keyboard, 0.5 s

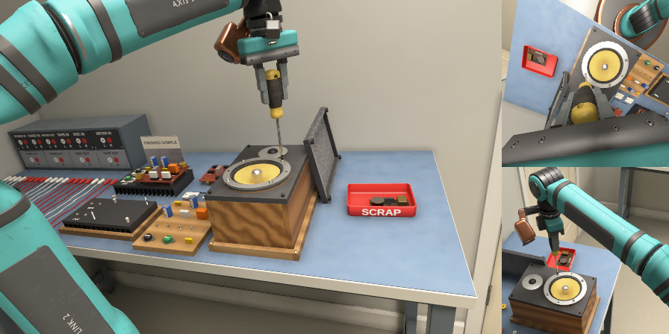R 24 169 706, 1 100 0, -94 0 -34, 33. Camera 476, -6 42 91, 99 15 0

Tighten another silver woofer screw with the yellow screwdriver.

> e59 x10
